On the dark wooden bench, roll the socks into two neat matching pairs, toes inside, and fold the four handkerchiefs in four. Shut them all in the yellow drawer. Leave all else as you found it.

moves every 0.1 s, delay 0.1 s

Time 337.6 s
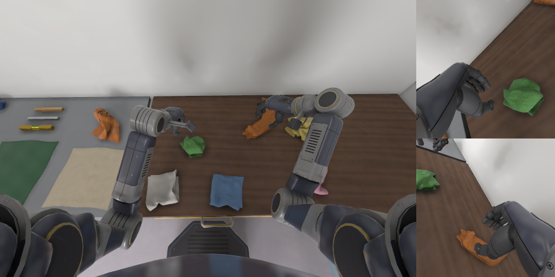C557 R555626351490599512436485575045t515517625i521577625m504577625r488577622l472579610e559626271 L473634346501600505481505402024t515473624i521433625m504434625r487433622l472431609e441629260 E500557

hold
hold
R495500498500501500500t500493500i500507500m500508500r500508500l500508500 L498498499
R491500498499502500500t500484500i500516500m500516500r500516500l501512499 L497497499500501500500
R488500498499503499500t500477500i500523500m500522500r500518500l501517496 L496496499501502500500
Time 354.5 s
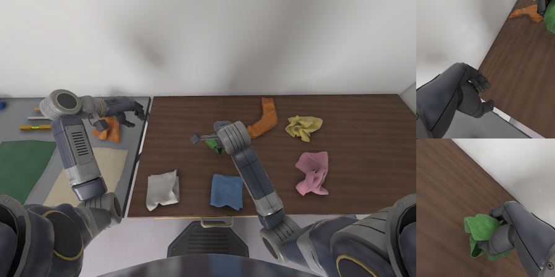C557 R516642336500600500494500600018t516529624i521561625m504562625r487557622l473559610e552631250 L433626351510599511436515424024t515473624i521433625m504434625r487433622l472431609e427624268 E500557

R535498491
R533498491
R531499491
R528499492
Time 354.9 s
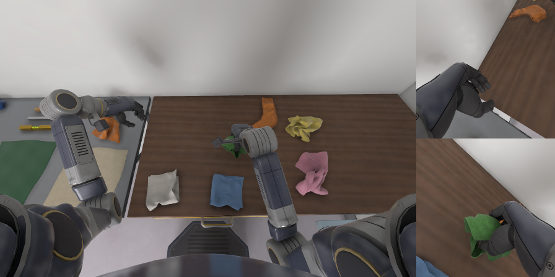C557 R531642332500600500494500600018t516529624i521561625m504562625r487557622l473559610e553631242 L433626351510599511436515424024t515473624i521433625m504434625r487433622l472431609e427624269 E500557

R525500492
R523503492
R523505492
R523507491
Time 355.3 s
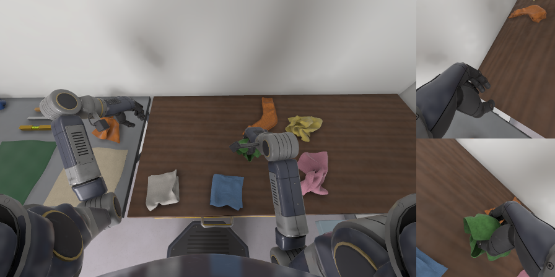C557 R542643328500600500494500600018t516529624i521561625m504562625r487557622l473559610e554631236 L433626351510599511436515424024t515473624i521433625m504434625r487433622l472431609e427624269 E500557

R522509491
R520510491
R518511492
R516512493
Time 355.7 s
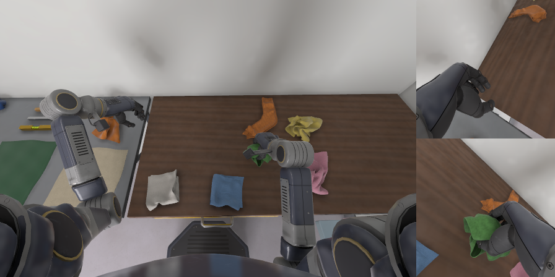C557 R551647325500600500494500600018t516529624i521561625m504562625r487557622l473559610e553630229 L433626351510599511436515424024t515473624i521433625m504434625r487433622l472431609e427624269 E500557

R514512494
R510511496
R508509497
R505508497
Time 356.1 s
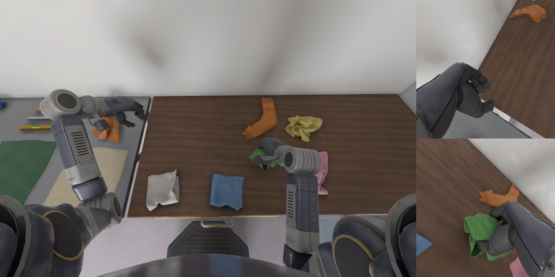C557 R556652323500600500494500600018t516529624i521561625m504562625r487557622l473559610e552629226 L433626351509599511436515424024t515473624i521433625m504434625r487433622l472431609e427624269 E500557

R502508498
R501507499
R501506499
R500506499
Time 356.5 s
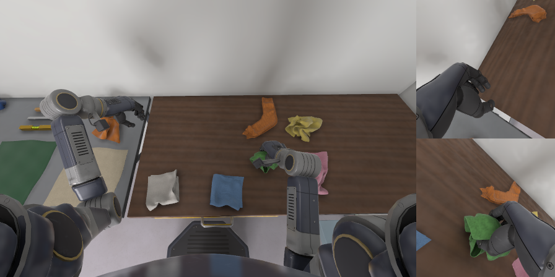C557 R557655323500600500494500600018t516529624i521561625m504562625r487557622l473559610e552629224 L433626351509599511436515424024t515473624i521433625m504434625r487433622l472431609e427624269 E500557

R500506499
R500505499
R500505499
R500505499
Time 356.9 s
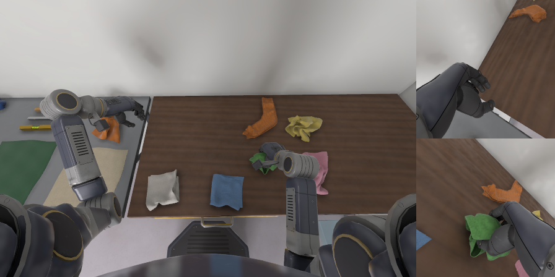C557 R557658323500600500494500600018t516529624i521561625m504562625r487557622l473559610e552629223 L433626351509599511436515424024t515473624i521433625m504434625r487433622l472431609e427624269 E500557

R500505499
R500504499
R500504499
R501504499
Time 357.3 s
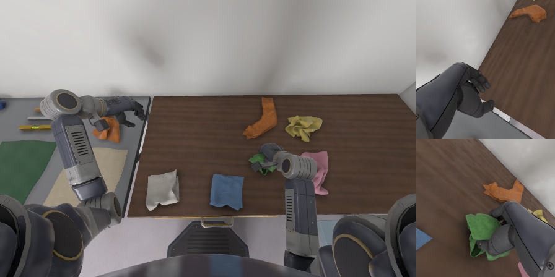C557 R557660323500600500494500600018t516529624i521561625m504562625r487557622l473559610e552628222 L433626351509599511436515424024t515473624i521433625m504434625r487433622l472431609e427624269 E500557

R501504499
hold
hold
hold
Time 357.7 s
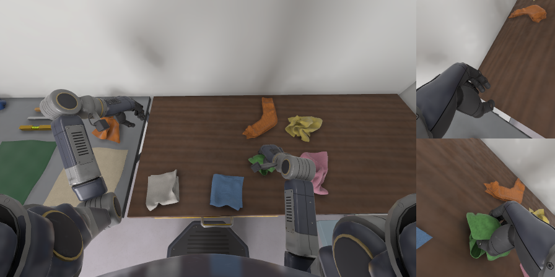C557 R557662323500600500494500600018t516529624i521561625m504562625r487557622l473559610e552628222 L433626351509599511436515424024t515473624i521433625m504434625r487433622l472431609e427624269 E500557

hold
Rt499497501i500503501m500503501r500503501l499503501
Rt499486502i500516502m500516502r500513502l498516502
Rt500473501i500530501m500528501r500533501l498530499
Rt500473499i500530499m500530499r500536499l500531496
Rm500518498l502519495
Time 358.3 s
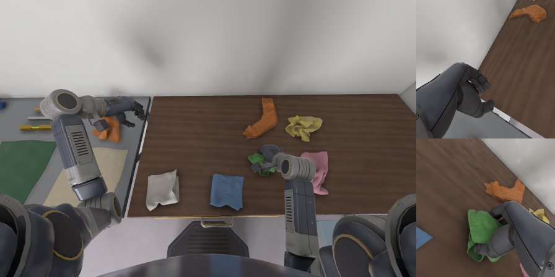C557 R557662323500600500494500600069t515505625i521589627m504588626r487587624l470588610e552628222 L433626351509599511436515424024t515473624i521433625m504434625r487433622l472431609e427624269 E500557

Rt500492499m500508499r500510498l502510496
hold
Rl500501500
Rm500501500l500500501
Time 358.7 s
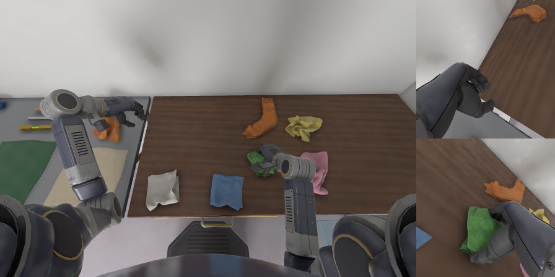C557 R557662323500600500494500600084t515497624i521597625m504596625r487597622l472597606e552628222 L433626351509599511436515424024t515473624i521433625m504434625r487433622l472431609e427624269 E500557

Rl500501500
Rl500501500
hold
hold
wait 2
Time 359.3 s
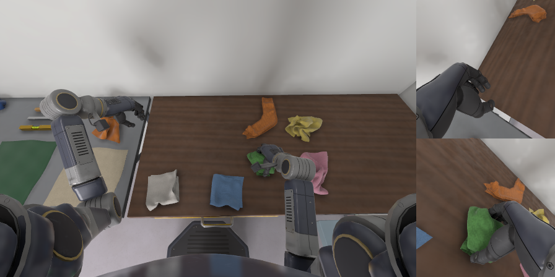C557 R557662323500600500494500600085t515497624i521597625m504597625r487597622l472596606e552628222 L433626351509599511436515424024t515473624i521433625m504434625r487433622l472431609e427624269 E500557

hold
hold
hold
hold
hold
hold
hold
R500499499
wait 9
R500497499
R500494499
R500493500
R500492500
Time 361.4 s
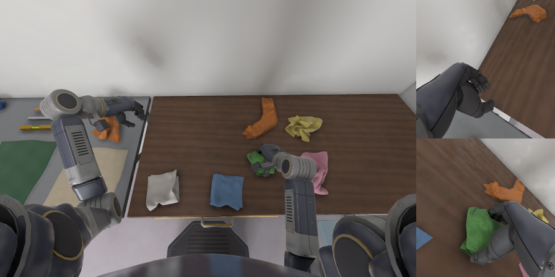C557 R557660322500600500494500600085t515497624i521597625m504597625r487597622l472596606e552628223 L433626351509599511436515424024t515473624i521433625m504434625r487433622l472431609e427624269 E500557

R500492499500501500500
R500491499
R500490499
R501489499
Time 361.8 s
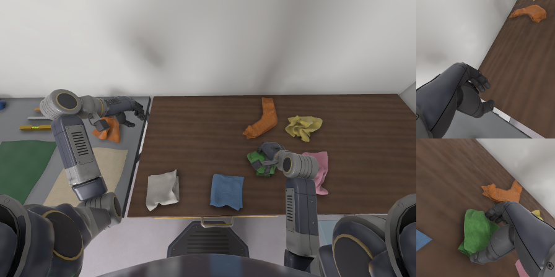C557 R557656323500600500495500600085t515497624i521597625m504597625r487597622l472596606e552629224 L433626351509599511436515424024t515473624i521433625m504434625r487433622l472431609e427624269 E500557

R501488499
R500487499
R500487499
R500486500
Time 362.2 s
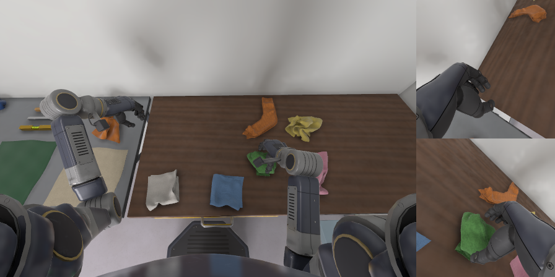C557 R557651322500600500495500600085t515497624i521597625m504597625r487597622l472596606e552629226 L433626351509599511436515424024t515473624i521433625m504434625r487433622l472431609e427624269 E500557

R501486500
R501486501
R502486504500499500500
R504487508
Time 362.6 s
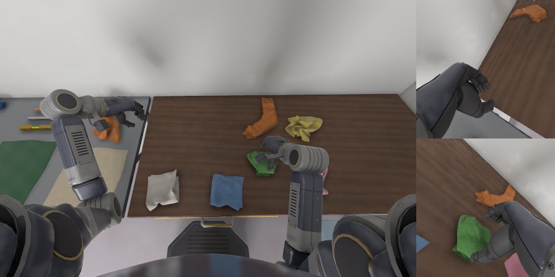C557 R557645323500600500495500600085t515497624i521597625m504597625r487597622l472596606e552630231 L433626351509599511436515424024t515473624i521433625m504434625r487433622l472431609e427624269 E500557

R505487513501499500500
R506487516
R507488519500499500500
R508488521
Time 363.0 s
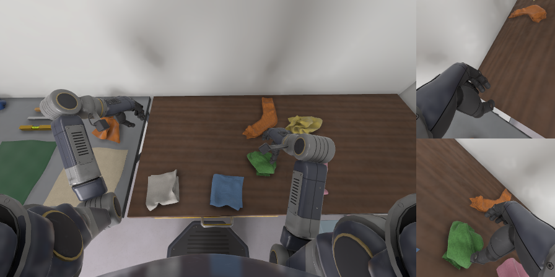C557 R559640330500600500494500600085t515497624i521597625m504597625r487597622l472596606e552631243 L433626351509599511436515424024t515473624i521433625m504434625r487433622l472431609e427624269 E500557

R509489522500499500500
R509491522500499500500
R508492521500499500500
R508492520
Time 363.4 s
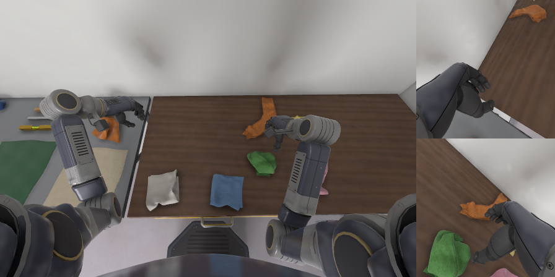C557 R563635340500600500492500600085t515497624i521597625m504597625r487597622l472596606e553630256 L433626351509599511436515424024t515473624i521433625m504434625r487433622l472431609e427624268 E500557

R507493519501499500500
R506494517
R506495515
R506495514500500500500
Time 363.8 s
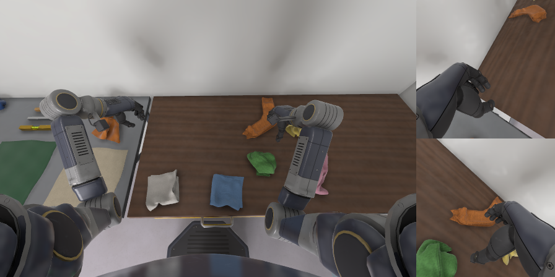C558 R566633348500600500491500600085t515497624i521597625m504597625r487597622l472596606e554628265 L433626351509599511436515424024t515473624i521433625m504434625r487433622l472431609e427624268 E500557

R505496513
R504497511
R503497506
hold
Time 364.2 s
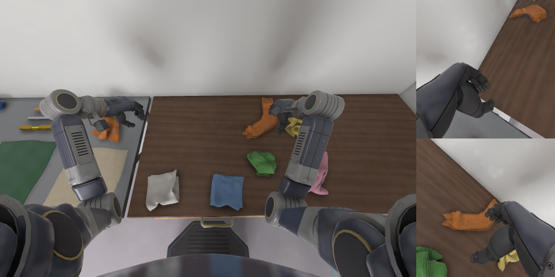C558 R568631354500600500491500600085t515497624i521597625m504597625r487597622l472596606e554626270 L433626351509599511436515424024t515473624i521433625m504434625r487433622l472431609e427624268 E500557

hold
hold
R500500499
hold
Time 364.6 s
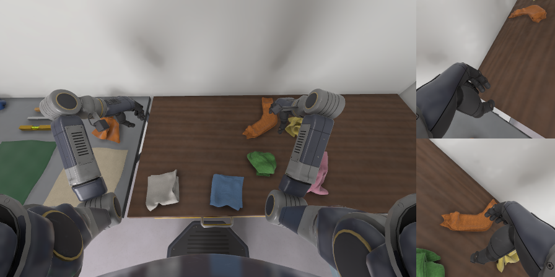C557 R568631354500600500491500600085t515497624i521597625m504597625r487597622l472596606e554626270 L433626351509599511436515424024t515473624i521433625m504434625r487433622l472431609e427624268 E500557

R499501499
hold
hold
hold
R501499499500499500500 L507500499t500508500i500492500m500492500r500492500l500492500
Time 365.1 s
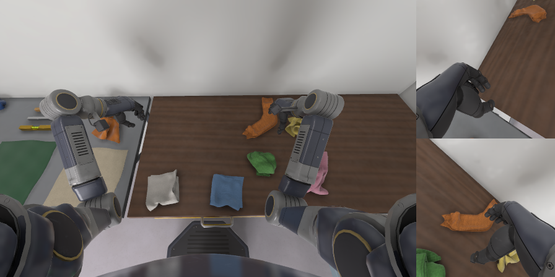C558 R568631354500600500491500600085t515497624i521597625m504597625r487597622l472596606e554627270 L433626351509599511436515424024t515473624i521433625m504434625r487433622l472431609e427624268 E500557

R502498498501498500500 L513501500500501500500
R503498498501498500500 L516501500
R503499498 L516500500500501500500
R502498497501498500500 L516501500500502500500
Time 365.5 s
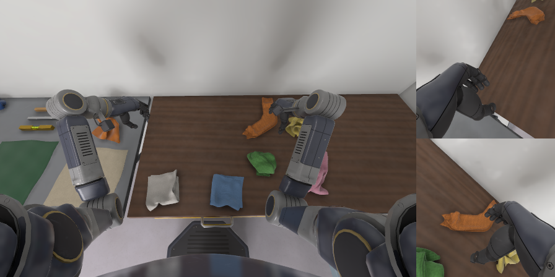C558 R569631353500600501488499599085t515497624i521597625m504597625r487597622l472596606e555626270 L439627351510599511436515425040t515481624i521426625m504426625r487425622l472423609e429625268 E500557

R502498497 L516501501
R502498497500498501500 L517501500500501500500
R502498497500498501500 L519501500500502500500
R503498497501498500500 L520502500500502501500
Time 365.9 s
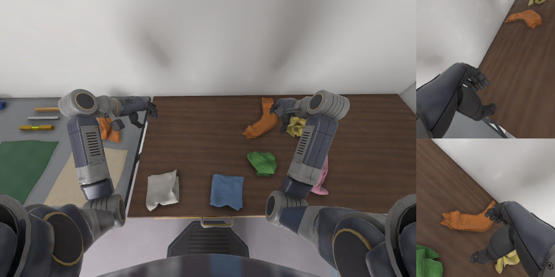C558 R569630353499600501485498599085t515497624i521597625m504597625r487597622l472596606e555626270 L446627351510599511434514427040t515481624i521425625m504426625r487425622l472423609e431625268 E500557

R503498497501497500500 L521502501500502501500
R503498497501497500500 L522502501500502500500
R503498497501498500500 L523502501500502500500
R503498497501497500500 L524502501500502500500
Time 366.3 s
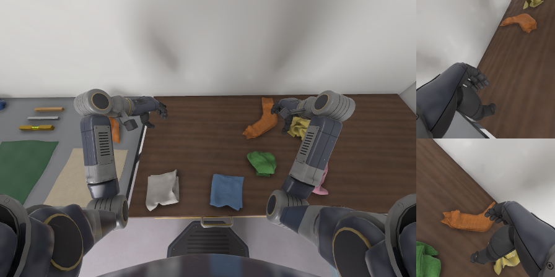C557 R570630352499600503482497598085t515497624i521597625m504597625r487597622l472596606e556627270 L455629352509599510431514429040t515481624i521425625m504426625r487425622l472423609e433626268 E500557

R503498496501497500500 L525502500500503500500e500499503
R504497496501497501500 L527503501500503500500
R504497496501497501500 L527503502500502500500
R505497496501496500500 L529503502500503500500
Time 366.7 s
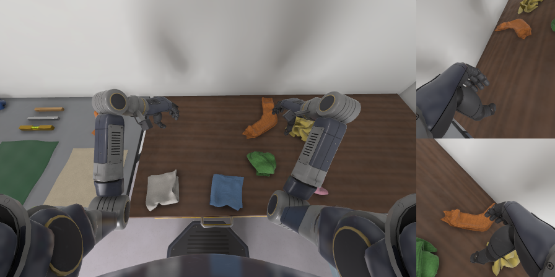C558 R572629351498600504477495597085t515497624i521597625m504597625r487597622l472596606e556626270 L467630353509599509428513431040t515481624i521425625m504426625r487425622l472423609e434625270 E500557

R505497496501496500500 L530504501499503500500
R505497496501496500500 L530504501499503501500
R504498495502496500500 L530504501500503501500
R505497495502496501500 L531504502500503500500
